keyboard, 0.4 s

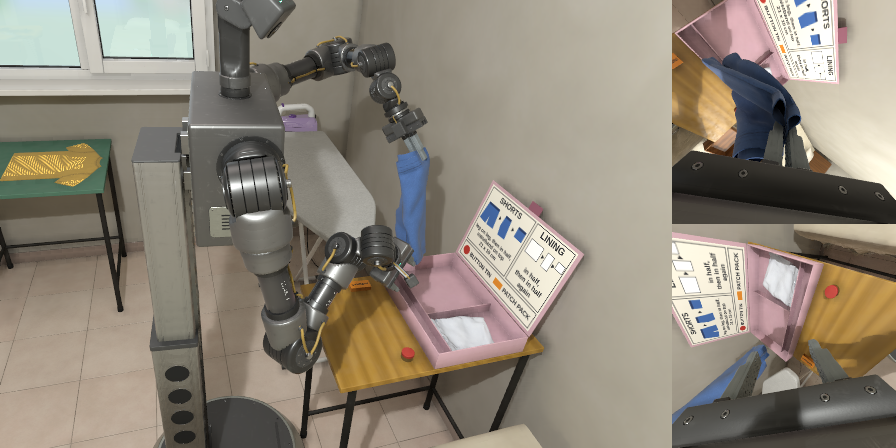R 239 749 982, 45 74 50, -50 67 -55, 67. L 283 533 1238, 56 76 -32, 67 -65 -36, 6. Base. Camera 1049, 5 53 85, 100 -9 0

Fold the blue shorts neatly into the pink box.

L> d8 f12 w3 i1 q12 j1 x2
